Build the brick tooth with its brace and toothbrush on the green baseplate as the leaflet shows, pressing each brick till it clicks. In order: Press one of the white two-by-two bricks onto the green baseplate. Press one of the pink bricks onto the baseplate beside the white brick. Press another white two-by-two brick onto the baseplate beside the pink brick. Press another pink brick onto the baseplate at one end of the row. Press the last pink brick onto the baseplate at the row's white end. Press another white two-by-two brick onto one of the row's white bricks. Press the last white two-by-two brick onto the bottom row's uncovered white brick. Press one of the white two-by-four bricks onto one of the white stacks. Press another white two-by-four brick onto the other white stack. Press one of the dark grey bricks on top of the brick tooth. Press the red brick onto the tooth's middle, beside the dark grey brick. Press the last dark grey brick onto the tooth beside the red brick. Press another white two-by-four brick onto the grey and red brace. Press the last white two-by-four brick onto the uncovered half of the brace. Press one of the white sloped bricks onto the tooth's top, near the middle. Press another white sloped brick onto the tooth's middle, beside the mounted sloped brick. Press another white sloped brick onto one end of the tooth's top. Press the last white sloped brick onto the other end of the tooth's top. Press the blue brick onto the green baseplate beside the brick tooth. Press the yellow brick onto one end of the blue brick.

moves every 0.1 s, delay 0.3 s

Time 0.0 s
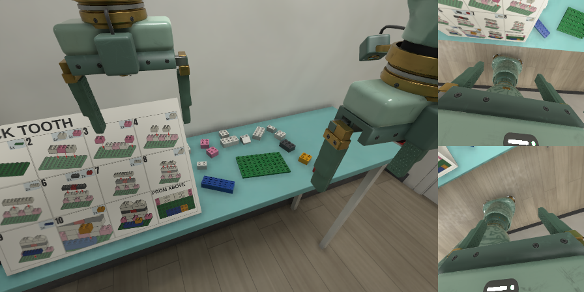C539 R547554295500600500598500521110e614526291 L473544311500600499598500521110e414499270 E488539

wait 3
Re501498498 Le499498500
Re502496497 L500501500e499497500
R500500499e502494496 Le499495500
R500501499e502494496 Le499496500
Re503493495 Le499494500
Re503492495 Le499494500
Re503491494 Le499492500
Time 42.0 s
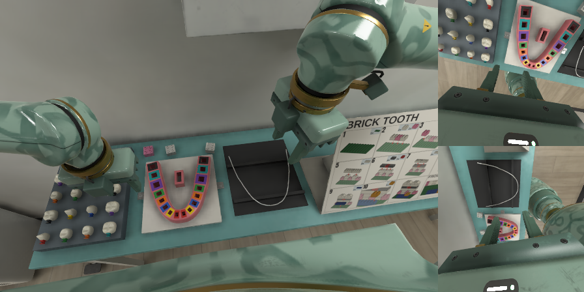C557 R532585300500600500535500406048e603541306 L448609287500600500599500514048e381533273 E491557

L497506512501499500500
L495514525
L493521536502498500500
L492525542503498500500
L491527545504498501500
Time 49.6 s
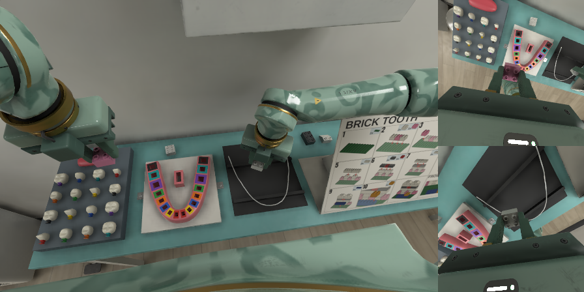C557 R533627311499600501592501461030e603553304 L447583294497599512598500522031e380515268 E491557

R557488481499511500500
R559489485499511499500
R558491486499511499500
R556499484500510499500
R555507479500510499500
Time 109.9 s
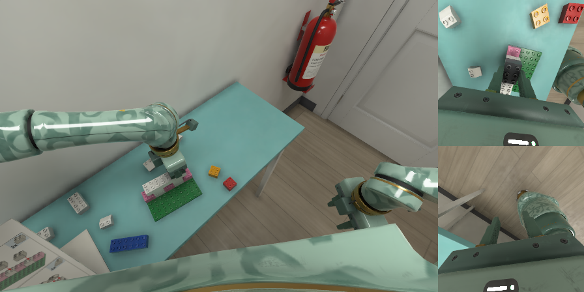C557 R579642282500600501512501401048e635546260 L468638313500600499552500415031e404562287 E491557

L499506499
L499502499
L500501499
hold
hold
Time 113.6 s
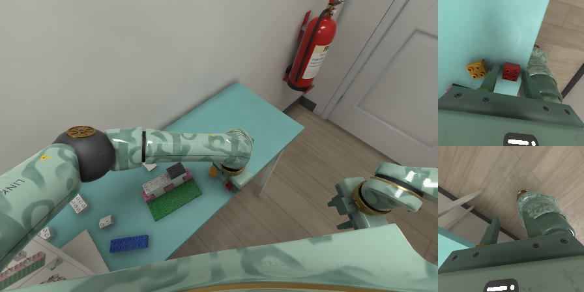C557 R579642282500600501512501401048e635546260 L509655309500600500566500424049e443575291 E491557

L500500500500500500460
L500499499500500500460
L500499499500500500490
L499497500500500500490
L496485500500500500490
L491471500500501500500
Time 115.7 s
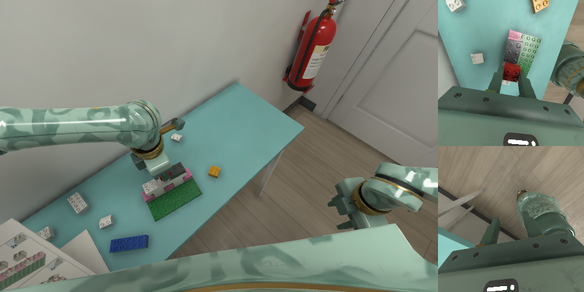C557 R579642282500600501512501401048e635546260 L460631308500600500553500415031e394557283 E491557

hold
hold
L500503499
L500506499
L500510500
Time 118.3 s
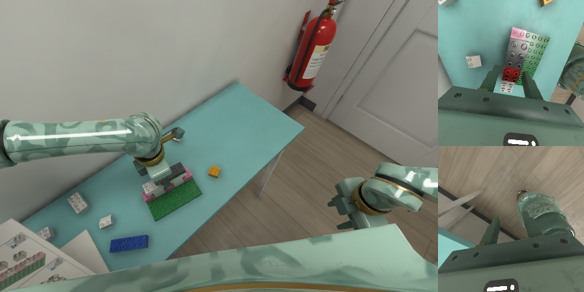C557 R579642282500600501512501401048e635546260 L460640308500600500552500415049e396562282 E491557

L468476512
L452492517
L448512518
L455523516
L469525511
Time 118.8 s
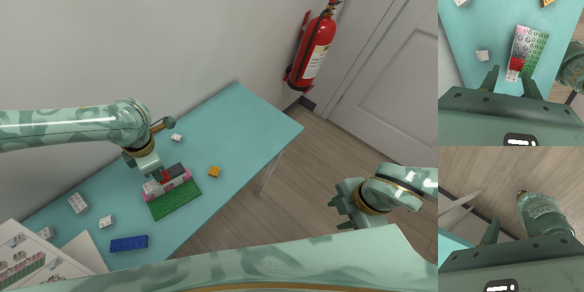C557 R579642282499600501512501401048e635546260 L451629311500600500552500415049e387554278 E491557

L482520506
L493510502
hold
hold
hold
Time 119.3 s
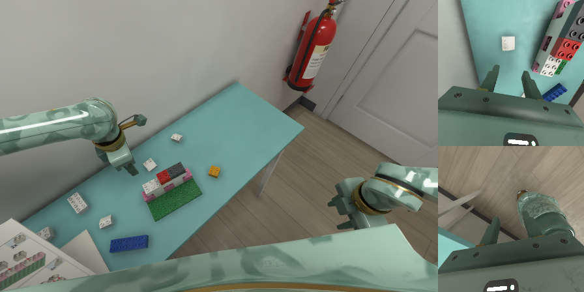C557 R579642282500600501512501401048e635546260 L434639317500600500552500415049e383559272 E491557

hold
B501500504
B502501517
B503502535
B504503550
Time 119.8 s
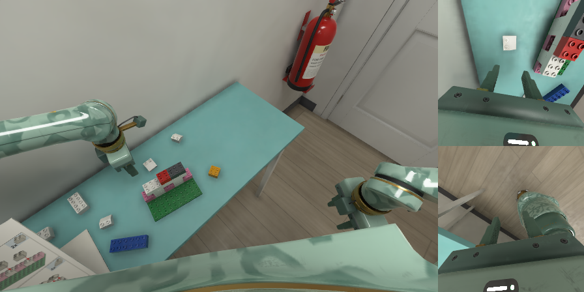C557 R579642282500600501512501401048e635546260 L434639317500600500552500415049e383559272 E491557

B505504560
B505505565
B505504563
B505503554
B503503538
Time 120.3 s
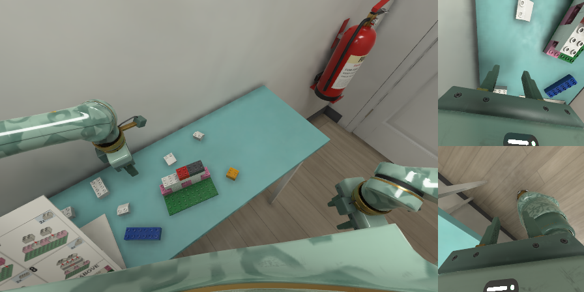C557 R579642282500600501512501401048e635546260 L434639317500600500552500415049e383559272 E491557

B502502521
hold
hold
hold
hold
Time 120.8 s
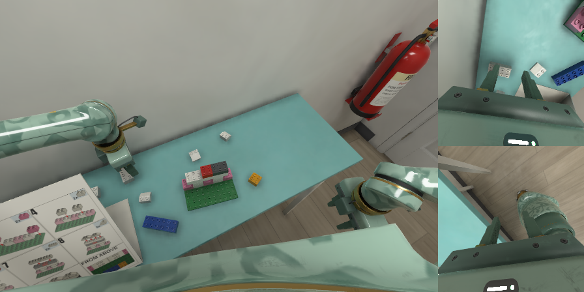C557 R580642282500600501512501401048e635546260 L434639317500600500552500415049e384559272 E491557

hold
L492487496500493500500
L483473492500484500500
L472461488500476500500
L465455485500471500500
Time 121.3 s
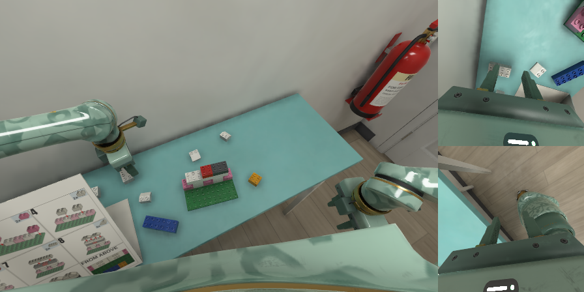C557 R579642282500600500512501401048e635546260 L433638317500600500555500416049e382558271 E491557

L460458483500468500500
L457467481500466499500
L451481479499464499500
L446493477499464500500
L442499475499465500500
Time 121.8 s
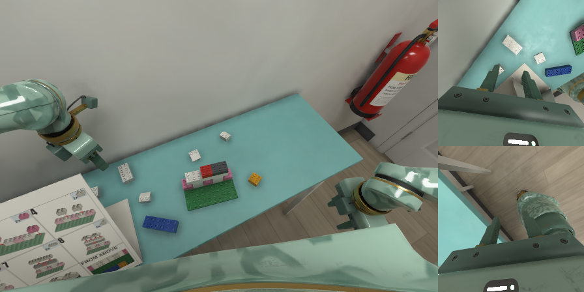C557 R579642282500600501512501401048e635546260 L415618309500600501589500454049e369545255 E491557

L440499474500466500500
L441499475500471500500
L442500475499474500500
L442501475499478500500
L443503475500482501500
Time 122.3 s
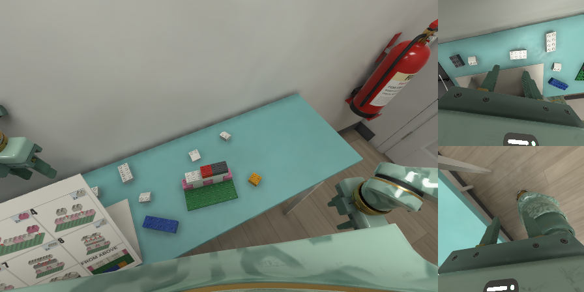C557 R579642282499600501512501401048e635546260 L386616297501600501599499514049e362541231 E491557

L449515478500486501500
L454529480500490500500
L460540483500493500500
L463546485500495501500
L467547487
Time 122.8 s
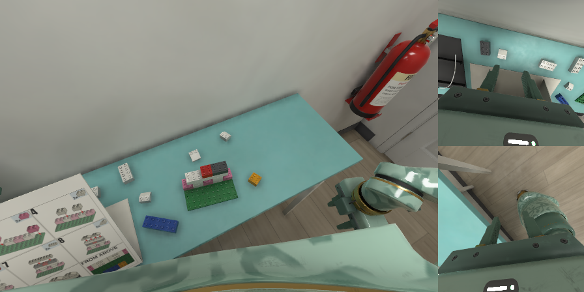C557 R579642282499600501512501401048e635546260 L357622285501600500590499544049e362540218 E491557

L472543489500499501500
L481533492
L489523495
L495512498
hold
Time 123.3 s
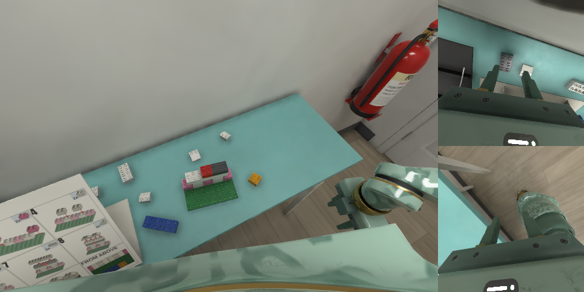C557 R579642282500600501512501401048e635546260 L342643279501600500587500549049e362544223 E491557

hold
hold
L502504497500499500500
L502509495e500499504
L502515496
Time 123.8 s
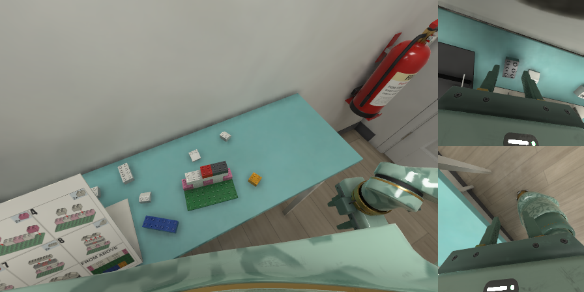C557 R579642282500600501512501401048e635546260 L340647278500600500588500548049e362547226 E491557

L501518499
L501515499
L500508500500500500460
L500503500501500500460
L500501500501500500463
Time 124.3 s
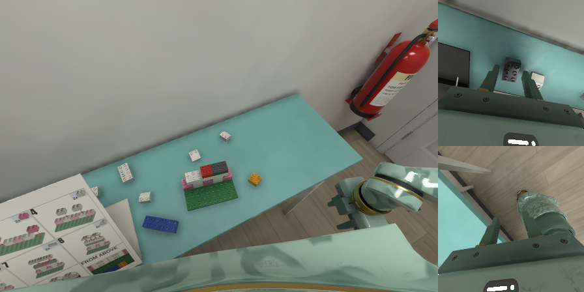C557 R579642282500600501512501401048e635546260 L341654276500600500587500549049e363549230 E491557

hold
L500498500
L503485501500501500500
L507469503500502500500
L515454506500505500500
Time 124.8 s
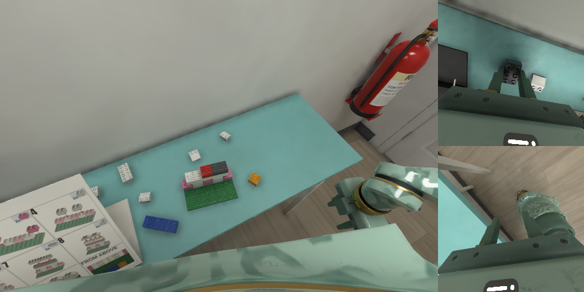C557 R579642282500600501512501401048e635546260 L341655277500600500587500549031e363549230 E491557

L521446509499508500500
L525443511499510500500
L528444513499511499500
L534453515500513499500
L540466518499516500500
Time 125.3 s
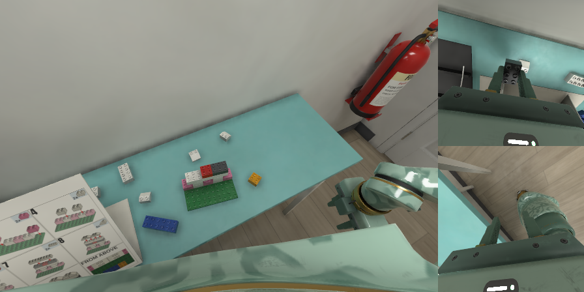C557 R579642282500600501512501401048e635546260 L349632280499600500592500540031e362541219 E491557

L549481521499520500500
L557493523499522500500
L561498522500523499500
L561499521500523499500
L562499520500523499500e504503540
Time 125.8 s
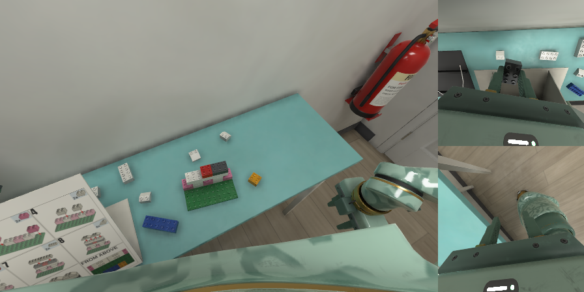C557 R579642282500600501512501401048e635546260 L372617290499600500600501510031e362540222 E491557

L562499519500523500500
L562498517500523500500
L563500515500524500500
L564500514500524500500
L564500513500523499500
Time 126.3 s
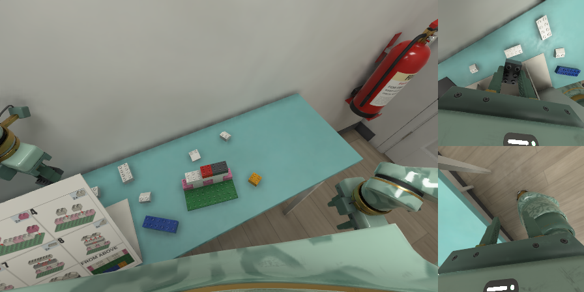C557 R579642282500600501512501401048e635546260 L404616300500600500595500469031e364542242 E491557

L563500511500523499500
L563500509500523499500
L564500508501523500500
L564502507501523500500
L561510505500522499500
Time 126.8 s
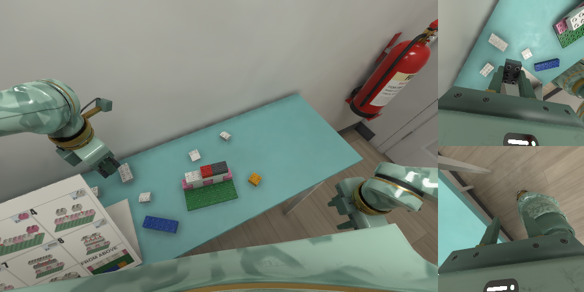C557 R579642282500600501512501401048e635546260 L437617306500600500573500432031e377546268 E491557

L558519503500520499500
L552523502500518499500
L544522501500516500500
L535519501501513500500
L527516500501510499500
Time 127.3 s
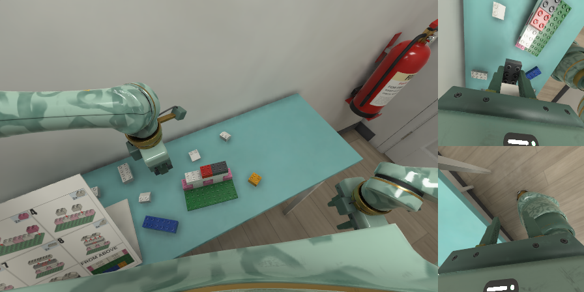C557 R579642282500600501512501401048e635546260 L465622308500600500545500411031e396551285 E491557

L518512500501506499500
L511509500500504499500
hold
L501501500
hold
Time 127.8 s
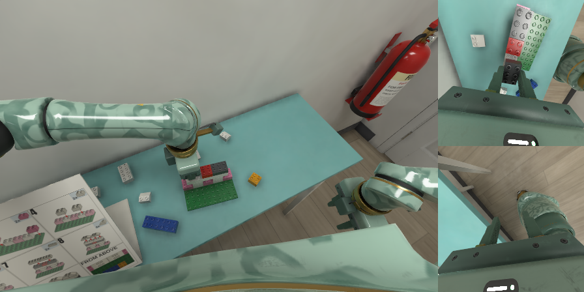C557 R579642282500600501512501401048e635546260 L481631309500600500527500404031e412560292 E491557

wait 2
L499503502500501500500
L498507503
L498510503500501500500
L499511501
L500510500
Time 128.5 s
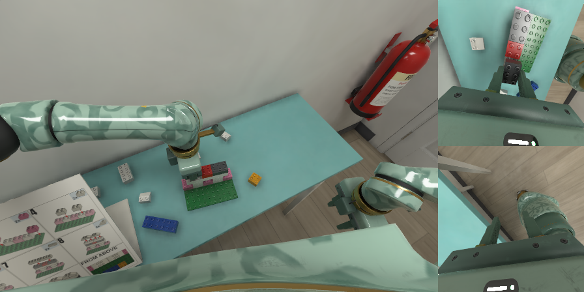C557 R579642282500600501512501401048e635546260 L481632309500600500525500403031e412560292 E491557

L501508500
L501506500
L500505500
L499509499
L499513499
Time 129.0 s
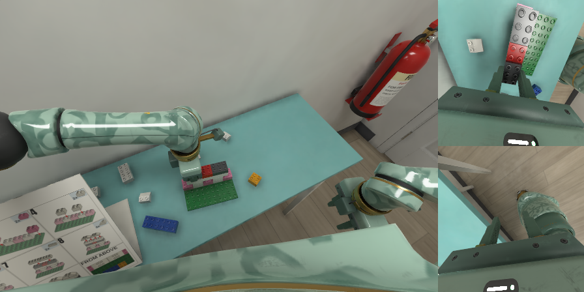C557 R579642282500600501512501401048e635546260 L481637310500600500525500403031e413564291 E491557

L499513499
L499510499500500500500
L499506499
L499503499
L499502499
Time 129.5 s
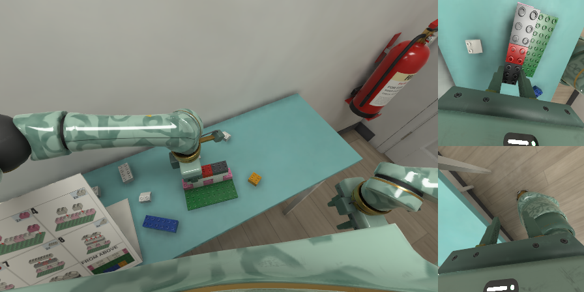C557 R579642282500600501512501401048e635546261 L481639311501600500525500403031e414565291 E491557

hold
hold
L499502499500500500518
hold
L500501500
hold
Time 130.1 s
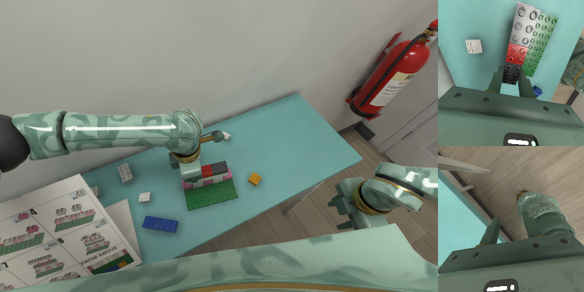C557 R579642282500600501512501401048e635546260 L481639310501600500525500403042e413565291 E491557

L499491500
L497477500
L485473504
L465481508500499500500
L449492510500498500500
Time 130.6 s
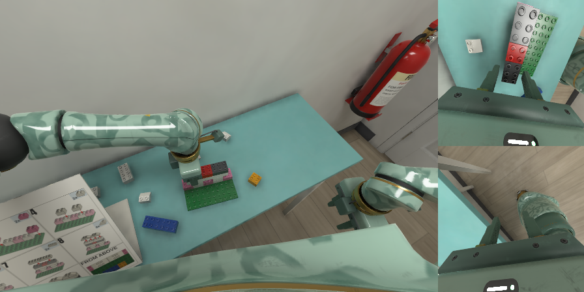C557 R579642282500600501512501401048e635546260 L480635310501600500525500403049e412563291 E491557

L443501509500498500500
L443506506499498500500
L444508502499498501500
L443509499500498501500
L443510496
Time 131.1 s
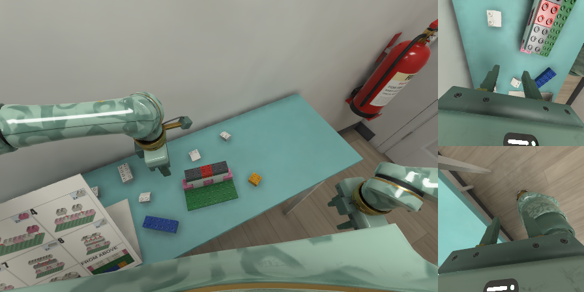C557 R579642282500600501512501401048e635546260 L457632314501600500527500404049e394558282 E491557

L443510493500498500500
L444511489
L446512486500498501500
L447514483500498501500
L450514481
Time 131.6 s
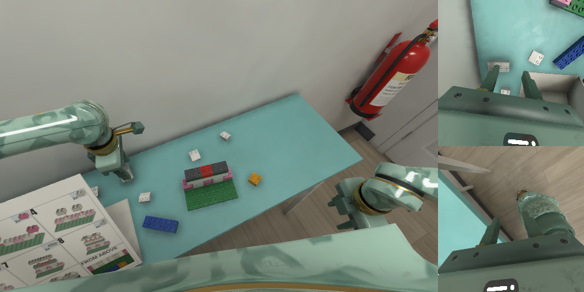C557 R579642282499600501512501401048e635546260 L427637312501600500530500405049e377557265 E491557

L453515480500498500500
L462514482
L474513487
L487509493
L495504497
